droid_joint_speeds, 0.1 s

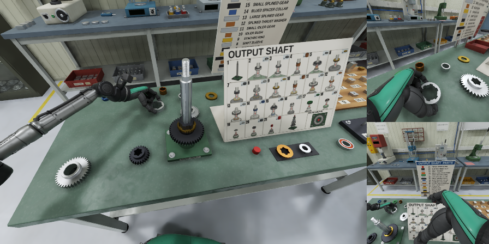R joints 124 69 -61 93 -71 86 -132, 502 -258 461, 0 61 -79, 100 0 0, 96, tips 15 -12 123, 21 106 124, 4 106 125, -13 107 122, -28 104 102. L joints 62 51 -53 83 89 -42 21, 645 190 15, -5 -61 -79, -100 8 0, 38, tips 15 -10 124, 15 -84 125, 6 -43 74, -10 -40 66, -21 -39 60. Torso joints 156. Base. Camera 192 10 432, 66 9 -75, 11 -99 -3

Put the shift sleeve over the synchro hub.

[0.00, 0.00, 0.00, 0.00, 0.00, 0.00, 0.00, 0.00, 0.000, 0.000, 0.000, 0.000, 0.000, 0.000, 0.000, 0.000, 0.000, 0.000, 0.000, 0.000, 0.000, 0.000, 0.000, 0.00, 0.00, 0.00, 0.00, 0.00, 0.00, 0.00, 0.77, 0.005, -0.063, -0.005, 0.007, 0.086, -0.005, 0.000, 0.000, -0.011, 0.000, 0.000, 0.000, -0.001, -0.005, -0.010, 0.000, 0.000, 0.000, 0.00]
